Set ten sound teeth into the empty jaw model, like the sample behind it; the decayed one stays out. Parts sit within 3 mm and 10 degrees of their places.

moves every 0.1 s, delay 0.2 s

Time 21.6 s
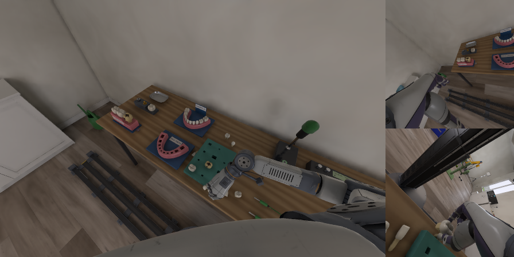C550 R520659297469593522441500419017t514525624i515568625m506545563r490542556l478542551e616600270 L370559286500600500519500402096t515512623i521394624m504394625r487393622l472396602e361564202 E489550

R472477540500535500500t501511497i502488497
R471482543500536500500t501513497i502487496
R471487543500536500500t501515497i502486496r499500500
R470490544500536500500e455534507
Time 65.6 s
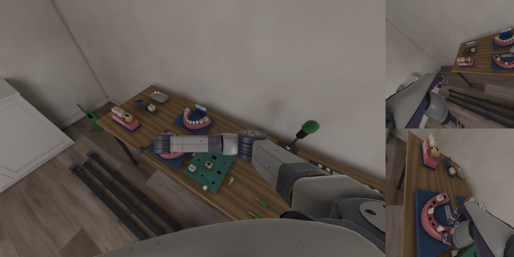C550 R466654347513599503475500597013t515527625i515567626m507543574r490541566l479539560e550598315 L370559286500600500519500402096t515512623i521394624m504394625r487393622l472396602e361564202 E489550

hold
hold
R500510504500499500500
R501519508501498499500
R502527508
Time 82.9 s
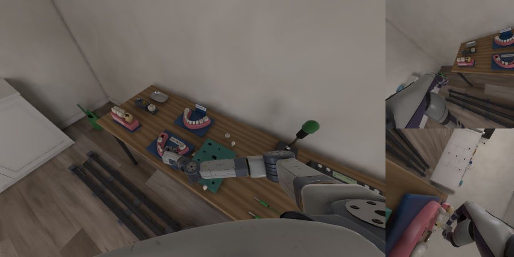C550 R467658348486533593401504484004t516534624i516560625m507545564r490543557l478542552e574609301 L370559286500600500519500402096t515512623i521394624m504394625r487393622l472396602e361564201 E489550

R500502500500501499500
R500504500500502498500e496499503
R500507499
R500508500
R500510499500500499500
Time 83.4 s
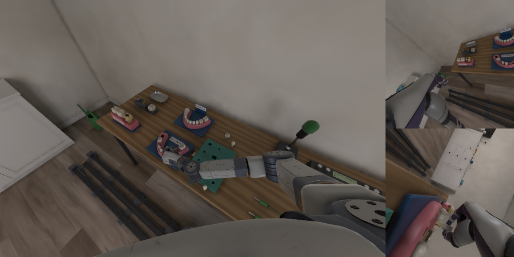C550 R467659348488534593401505485004t516534624i516560625m507545564r490543557l478542552e574609301 L370559286500600500519500402096t515512623i521394624m504394625r487393622l472396602e361564202 E489550

R500510500
R500511499
R500511500
R500510500
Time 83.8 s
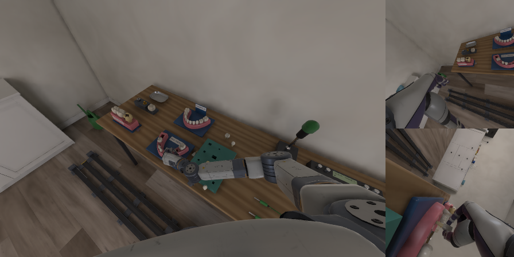C550 R467662348489533594401507486004t516534624i516560625m507545564r490543557l478542552e572610301 L370559286500600500519500402096t515512623i521394624m504394625r487393622l472396602e361564202 E489550

R500508501
R500505500
R500503500
hold
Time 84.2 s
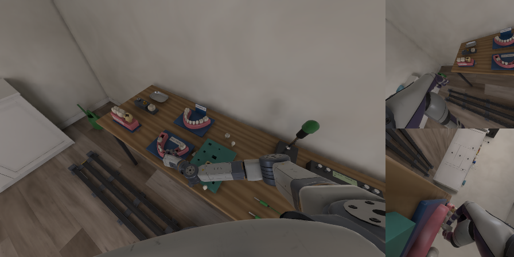C550 R467666348489533594401507486004t516534624i516560625m507545564r490543557l478542552e571612299 L370559286500600500519500402096t515512623i521394624m504394625r487393622l472396602e361564202 E489550

hold
hold
Rt500504499i501496499
Rt500501500i500499500
Rt500498500i500502500
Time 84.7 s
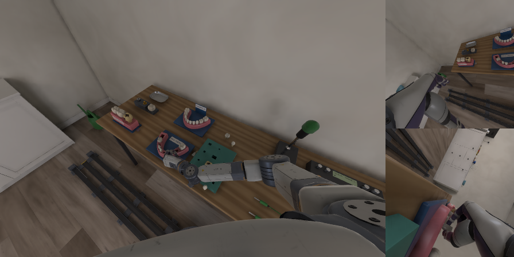C550 R467667348489534594401507486004t516534624i516560625m507545564r490543557l478542552e571613299 L370559286500600500519500402096t515512623i521394624m504394625r487393622l472396602e361564202 E489550

Rt500496500i499503500
Rt500496500i499504500
hold
Ri500502500m500498504r500498503l501498503
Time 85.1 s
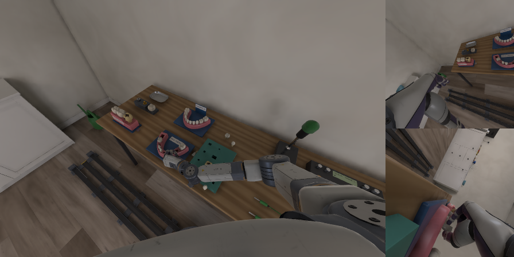C550 R467667348489534594401507486007t516532624i516562626m507545564r490543557l478542552e571613299 L370559286500600500519500402096t515512623i521394624m504394625r487393622l472396602e361564202 E489550

Rm500499504r500499503
Rt499499500m500498505r500497504l500498506
Rm500500506r500497504
Rr500498504
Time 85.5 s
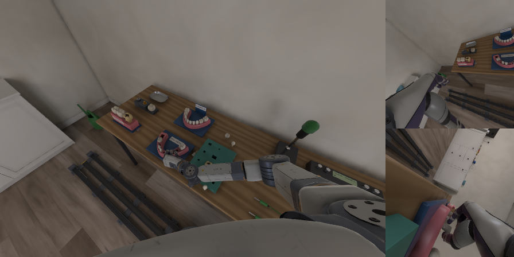C550 R467667348489534594401507486010t516529624i515565626m507543567r490542559l479540554e571613299 L370559286500600500519500402096t515512623i521394624m504394625r487393622l472396602e361564202 E489550

Rr500500502l501500502
Rm499500502r500500502
Rt500498500i500501500r500501502
R500496500m500500502l500500501
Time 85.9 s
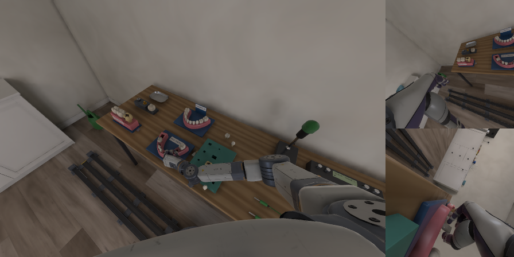C550 R467667348489534594401507486011t515528624i515566626m507543573r490539564l479539559e571613299 L370559286500600500519500402096t515512623i521394624m504394625r487393622l472396602e361564202 E489550

R500491500
R499487501495506500500
R497487502488514499500e488493511
R496488503481522498500
R495490504478525498500
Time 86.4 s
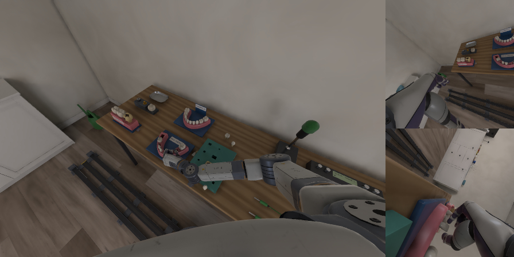C550 R467664348491535593401507487013t515527624i515567626m507543574r490540566l479539560e571612300 L370559286500600500519500402096t515512623i521394624m504394625r487393622l472396602e361564202 E489550

R496491504477526499500
R497491505477525501500
R498492505478526504500
R499492506479526506500
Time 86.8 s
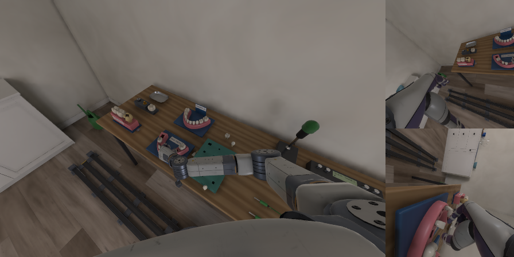C550 R467661349518558579402509516014t515527624i515567626m507543575r490540566l479539560e562610303 L370559286500600500519500402096t515512623i521394624m504394625r487393622l472396602e361564201 E489550

R499492507479527507500e477499502
R499492508480526508500
R499492508481526510500
R500493507482526511500
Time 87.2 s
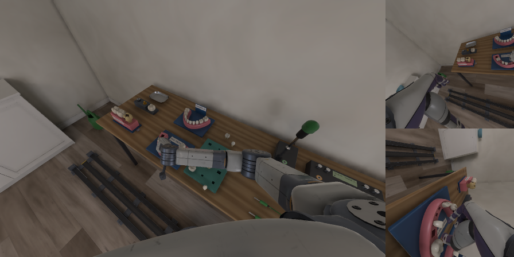C550 R467659350536579549412512546014t515527624i515567626m507543575r490540566l479539560e553611304 L370559286500600500519500402096t515512623i521394624m504394625r487393622l472396602e361564202 E489550

R502493507483526513500
R502494507484526514500
R503495507485527515500
R502496506486527516500
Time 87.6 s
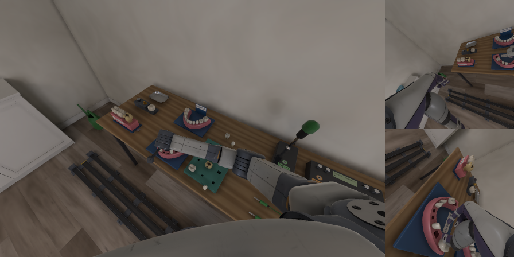C550 R467656351534593515430515570014t515527624i515567626m507543575r490540566l479539560e547611303 L370559286500600500519500402096t515512623i521394624m504394625r487393622l472396602e361564201 E489550

R504496506488526516500
R503497505490525517500e504508492
R503498505492523516500
R503500503494518513500
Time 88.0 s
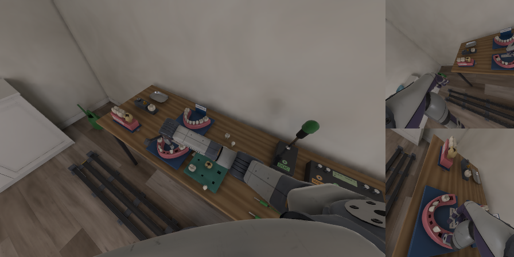C550 R467655353515598487455518588014t515527624i515567626m507543575r490540566l479539560e545613301 L370559286500600500519500402096t515512623i521394624m504394625r487393622l472396602e361564201 E489550

R502500502497512508500
R501500501499506504500
hold
hold
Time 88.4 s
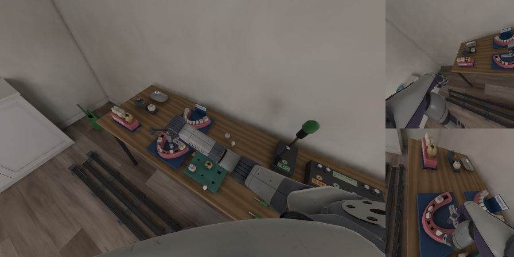C550 R467654354492597478475520595014t515527624i515567626m507543575r490540566l479539560e547616297 L370559286500600500519500402096t515512623i521394624m504394625r487393622l472396602e361564202 E489550

R500500500500500500500
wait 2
R501509495503499502500
R501518490507498503500
R501526488508497503500
R499525491507498503500
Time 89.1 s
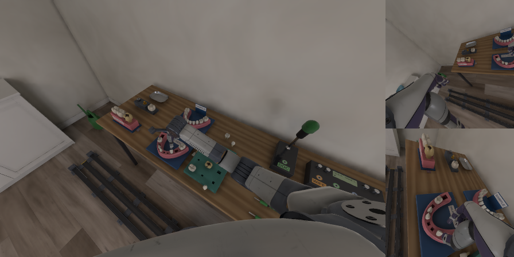C550 R467655354490597479477518595014t515527624i515567626m507543575r490540566l479539560e548617296 L370559286500600500519500402096t515512623i521394624m504394625r487393622l472396602e361564202 E489550

R499522495
R499517498
R499509500
hold
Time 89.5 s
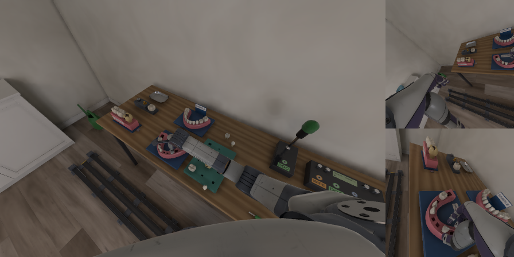C550 R467664350487598487473509596014t515527624i515567626m507543575r490540566l479539560e552622290 L370559286500600500519500402096t515512623i521394624m504394625r487393622l472396602e361564202 E489550

hold
Rt500505500i500494500
hold
Rt500505500i500494500
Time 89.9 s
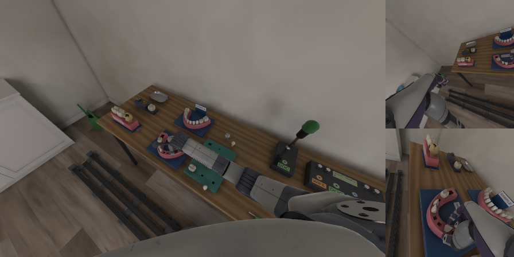C550 R467667350487598487474509596014t515527624i515567626m507543575r490540566l479539560e551622289 L370559286500600500519500402096t515512623i521394624m504394625r487393622l472396602e361564202 E489550

Rt500504500i501493500
Rt500504500i501494500
Rt500504500i500498499
Rt500501500i500495499
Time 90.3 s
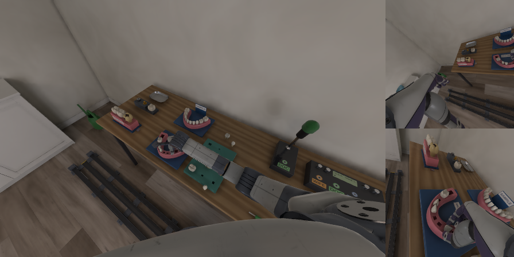C550 R467667350487598487474509596005t515532624i516560626m507543575r490540566l479539560e551622289 L370559286500600500519500402096t515512623i521394624m504394625r487393622l472396602e361564202 E489550

Rt500506498i501490497m500500498r500500499l500500499
Rt501512496i503484495m500500497r500500497l501500497
Rt501516494i503481493m500500497
Ri503482493m500500497r500500497
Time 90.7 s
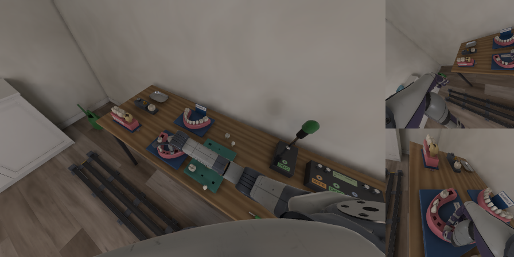C550 R467666350487598487474509596003t515533625i516558626m507543574r490540566l479539560e551622289 L370559286500600500519500402096t515512623i521394624m504394625r487393622l472396602e361564202 E489550

Ri503482493m500500497r500500497l501500497
Rt502515495m500500497
Rm500500497r500500497
Rm500500497r500501497l500500498
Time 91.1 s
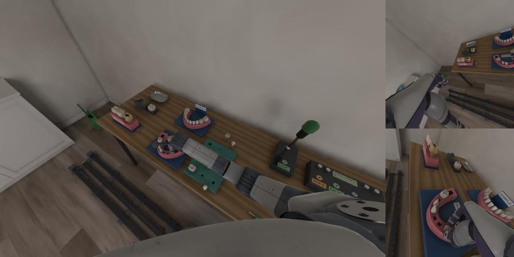C550 R467666350487598487474509596001t515535624i516557626m507543570r490540562l479539556e551622289 L370559286500600500519500402096t515512623i521394624m504394625r487393622l472396602e361564201 E489550

hold
R500498500m500500497r500501498l500501498
R500493500
R500486500500501500500
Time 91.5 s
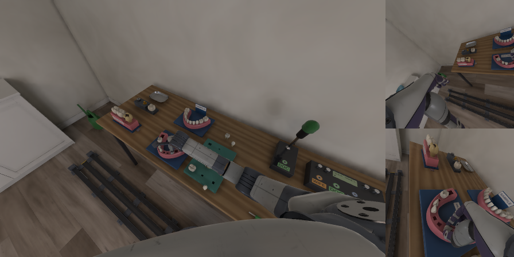C550 R467666350487598487474509596001t515535624i516557626m507543567r490540558l479539554e551622289 L370559286500600500519500402096t515512623i521394624m504394625r487393622l472396602e361564201 E489550

R499480500501504500500m500501498r499501499l500501499
R496479499501511501500
R489481499502520501500
R484486498503527501500m500501499r500501499l500501499e470502492
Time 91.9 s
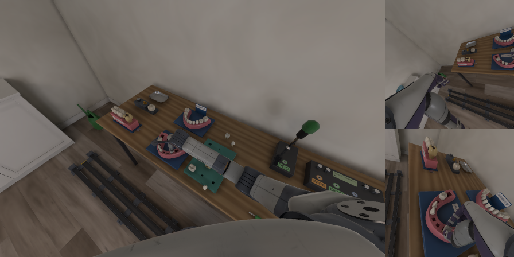C550 R467662350487598488475509597001t515534624i516557626m507544565r490541557l479540552e551622290 L370559286500600500519500402096t515512623i521394624m504394625r487393622l472396602e361564201 E489550

R481490498504530501500e465499493
R481494498504531500500e467494500
R482496498504530500500e468489508
R487500499504524499500e475488511
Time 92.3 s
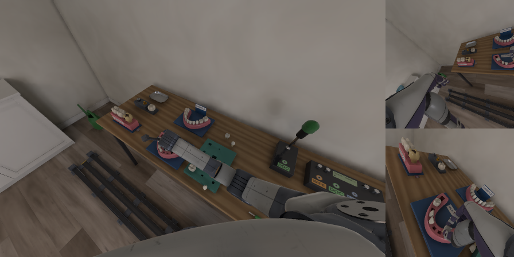C550 R462656350482598496506505600002t515534624i516557626m507545563r490542556l478542551e542622287 L370559286500600500519500402096t515512623i521394624m504394625r487393622l472396602e361564202 E489550

R492505500502516500500e485491508
R497508500501508500500e494494506
R500506500e500496506
Re502496506
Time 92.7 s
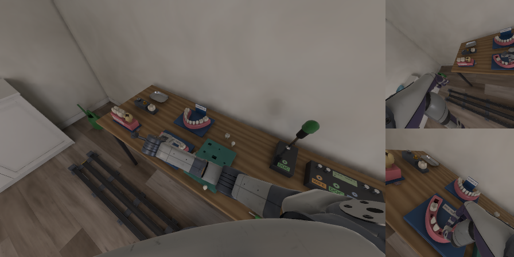C550 R457656350483598506538501593002t515534624i516557626m507545563r490542556l478542551e532618290 L370559286500600500519500402096t515512623i521394624m504394625r487393622l472396602e361564201 E489550

R500501501
Re502497506
hold
hold
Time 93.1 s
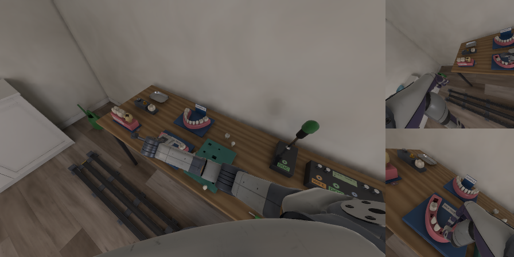C550 R456658350483598507540500592002t515534624i516557626m507545563r490542556l478542551e532617292 L370559286500600500519500402096t515512623i521394624m504394625r487393622l472396602e361564201 E489550

hold
hold
R500502500500499499500
R500504500e502496506
R500506500500499499500e503495508
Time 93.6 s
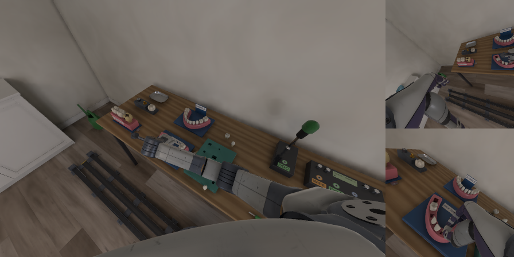C550 R456658350483598507540500592002t515534624i516557626m507545563r490542556l478542551e532617293 L370559286500600500519500402096t515512623i521394624m504394625r487393622l472396602e361564202 E489550

R501507501e503495508
R501510500e502497504
R501511500e502497504
R500512500e501497504
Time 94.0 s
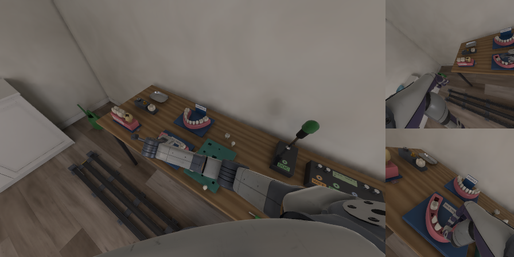C550 R456660350484598507539500592002t515534624i516557626m507545563r490542556l478542551e533615295 L370559286500600500519500402096t515512623i521394624m504394625r487393622l472396602e361564201 E489550

R500511500e501498505
R500509500e501497505
R500507500e501496505
R500504500e501495505
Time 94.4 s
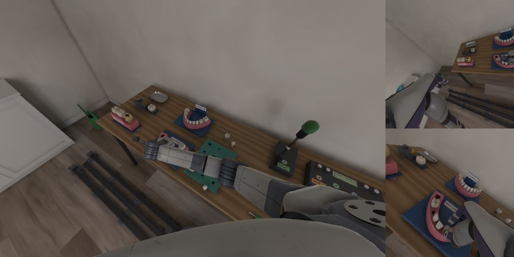C550 R457664350484598507539500592002t515534624i516557626m507545563r490542556l478542551e534614297 L370559286500600500519500402096t515512623i521394624m504394625r487393622l472396602e361564202 E489550

R500503500e501496505
hold
hold
hold
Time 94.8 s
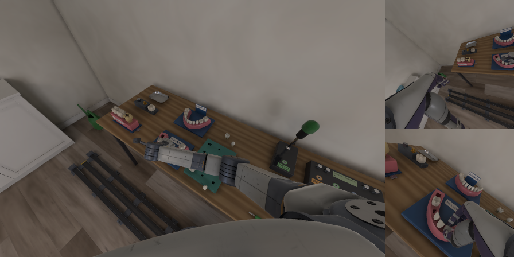C550 R457666350484598507539500592002t515534624i516557626m507545563r490542556l478542551e534613299 L370559286500600500519500402096t515512623i521394624m504394625r487393622l472396602e361564201 E489550

Rt501512496i502487495r500501500
Rt501504499i501495499
Rt500499500i500501500r500499500
Rt500497500i500503500r500499500
Rt500496500i499504500
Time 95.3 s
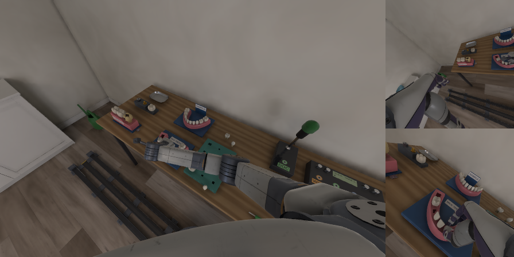C550 R457666350484598507539500592003t515534624i516557626m507545563r490543556l478542551e534612299 L370559286500600500519500402096t515512623i521394624m504394625r487393622l472396602e361564202 E489550

hold
Rt500499500i499505500m500500502r500500501l500499501
Rt500501500i500503499m500501504r500498503
Ri500501499m500499505r500499506l501498505
